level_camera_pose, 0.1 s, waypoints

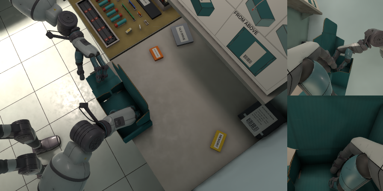R -137 905 251, -7 90 43, 98 -1 18, 11, tips 21 42 153, 29 74 155, 6 73 154. L -279 852 389, 3 62 -78, -88 39 27, 82, tips 21 -5 153, 30 -107 154, 6 -107 154. Base. Camera 934, -6 94 33, 100 6 0
R466726313493590543598499518011t500500500i500500500m500500500 L430713347503562422412539527082t500500500i500500500m500500500 B500500500

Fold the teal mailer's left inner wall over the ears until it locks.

R466728313492590543598500518016t500499500m499511505 L425716349509571431428553546075t500497500i500504500m500502500
